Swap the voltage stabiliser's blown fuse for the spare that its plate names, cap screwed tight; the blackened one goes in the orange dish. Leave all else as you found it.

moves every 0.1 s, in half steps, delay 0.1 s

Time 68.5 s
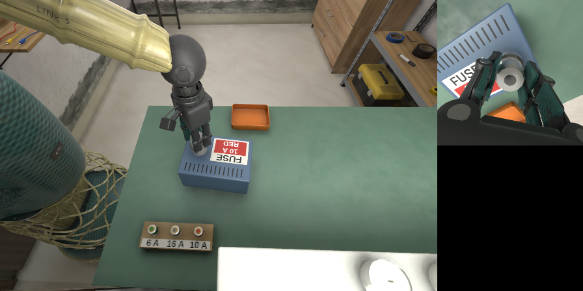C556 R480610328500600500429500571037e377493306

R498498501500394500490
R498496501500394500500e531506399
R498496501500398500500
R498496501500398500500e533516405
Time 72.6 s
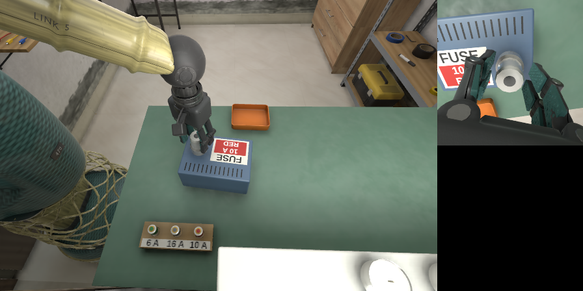C556 R479610328500600501426499567054e377493306

R500500500500558500460
R498500501500514500460
R498500501500460500490e509494460
R498498501500418500490
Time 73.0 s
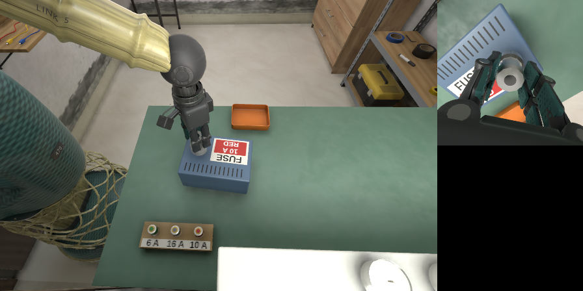C556 R480610328500600500449500586037e376493310

R498498501500400500490e526494403
R498496501500396500500
R498496501500394500500e529504400
R498494501500396500500
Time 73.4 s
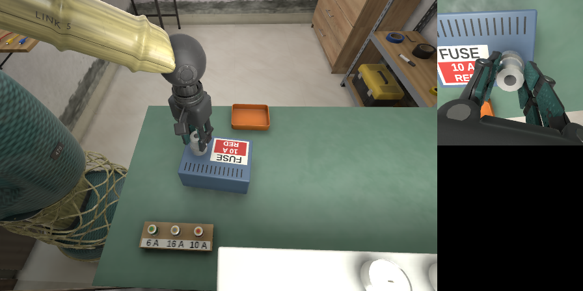C556 R480610328500600500404500528037e381493290

R498494501500396500500e531516406
R498494501500404500500
R500492500500442500500
R500494500500480500500
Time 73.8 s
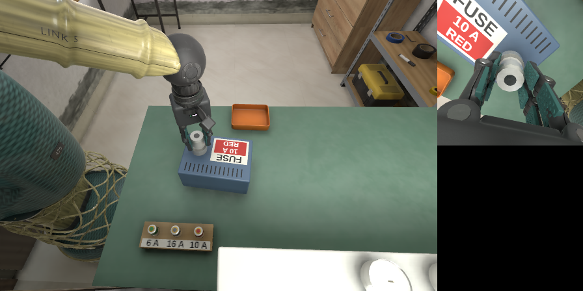C556 R480610328500600500409500458037e387496274

hold
hold
R500494500500502500516
R500494500500510500500
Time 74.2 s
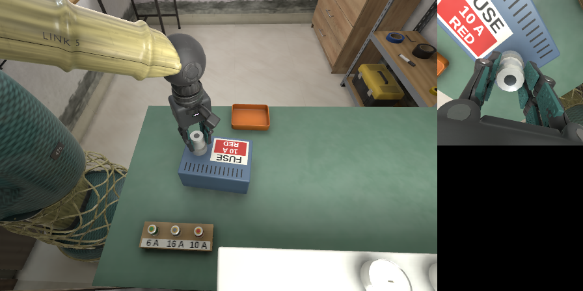C556 R480610328500600500411500454038e387496274

R498498501500546500500e486490531
R499502502500582500500
R499502502500596500500
R499502502500598500500e471488586
